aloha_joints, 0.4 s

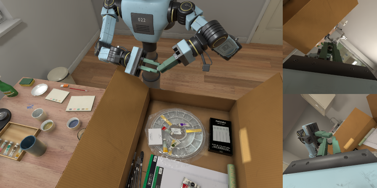R joints 63 -7 -43 71 -91 35 -2, 534 225 477, 21 97 8, 78 -12 -61, 16. L joints 68 53 -32 94 -79 75 91, 535 248 479, 47 -72 -51, 58 -18 79, 16. Torso joints 294. Camera 990 373 906, -57 -28 -77, -35 93 -8
[1.188, 0.922, -0.555, 1.644, -1.387, 1.314, 1.596, 0.15, 1.101, -0.124, -0.758, 1.248, -1.590, 0.612, -0.029, 0.14, 0.294]

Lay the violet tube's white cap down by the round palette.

[1.189, 0.922, -0.555, 1.644, -1.387, 1.313, 1.597, 0.12, 1.104, -0.123, -0.761, 1.248, -1.594, 0.614, -0.020, 0.29, 0.294]
